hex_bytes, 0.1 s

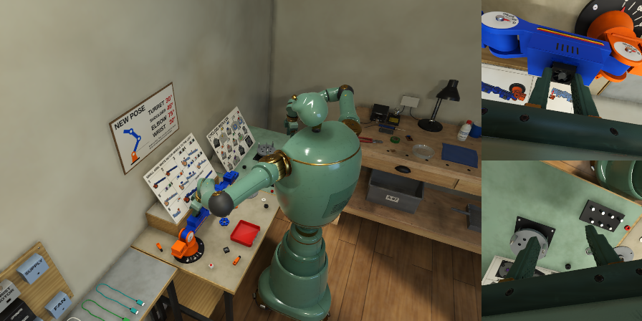R 294 1106 1648, -1 100 0, 14 0 -99, 65. L -228 1169 1088, -31 94 16, -45 0 -89, 29. Base. Camera 1354, -1 62 79, 100 1 0

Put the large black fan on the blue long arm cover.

80080080080080080068A7FB8017F4800800800FFF800800800
